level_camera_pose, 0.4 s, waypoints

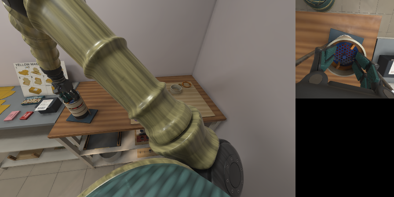R -511 497 525, 0 100 0, -99 0 13, 68. Base. Head -44 43. Camera 677, 0 68 73, 100 0 0
R372624381500600500401500513068 B500500500 E500500

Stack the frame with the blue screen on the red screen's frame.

R372628381500600500401500513069
